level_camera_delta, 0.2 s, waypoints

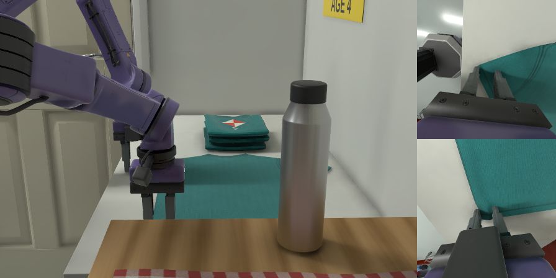R -92 410 783, 1 100 0, 100 -1 1, 28. L -183 410 1095, 0 100 0, 100 0 1, 34. Base. Camera 425, 0 30 95, 100 0 0

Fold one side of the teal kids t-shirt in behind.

R500503500500500500499 L500503500500500500495
